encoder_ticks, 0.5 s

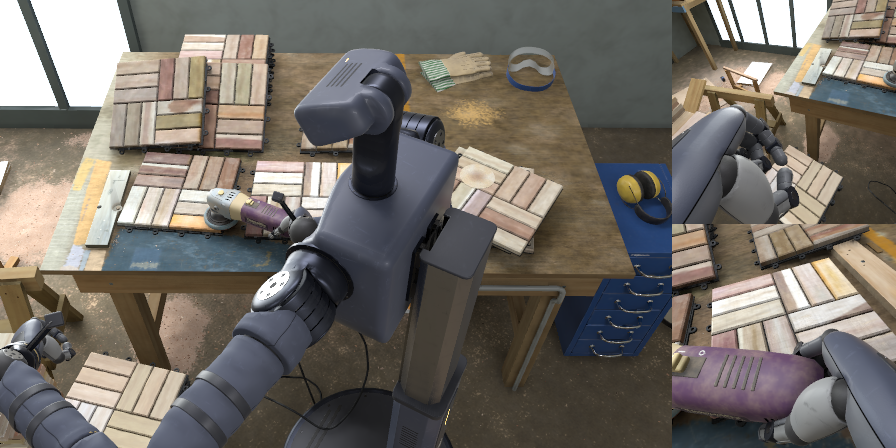R joints -11 19 -32 115 -37 -89 146, 412 -236 72, 67 6 -74, -6 -99 -14, 39, tips 13 11 127, 20 72 125, 3 58 126, -12 58 122, -28 60 109. L joints 50 87 -55 99 123 -53 -13, 471 380 323, -16 -44 -88, -94 34 0, 0, tips 18 -37 106, 19 -56 108, 6 -44 74, -10 -40 66, -21 -39 60. Torso joints 828. Base. Camera -261 698 1380, 32 -58 -75, -88 -48 1
1921,2267,1685,3353,1627,1037,3704,39,13,11,127,20,72,125,3,58,126,-12,58,122,-28,60,109,2614,3043,1418,3173,3449,1444,1899,0,18,-37,106,19,-56,108,6,-44,74,-10,-40,66,-21,-39,60,828,0,0,2048

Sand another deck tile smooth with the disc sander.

2069,2224,1691,3217,1673,1088,3656,24,17,34,126,20,53,119,5,46,120,-12,58,122,-28,61,109,2612,3047,1417,3177,3451,1448,1897,0,18,-37,107,19,-56,107,6,-44,75,-10,-40,66,-21,-39,60,829,0,0,2048
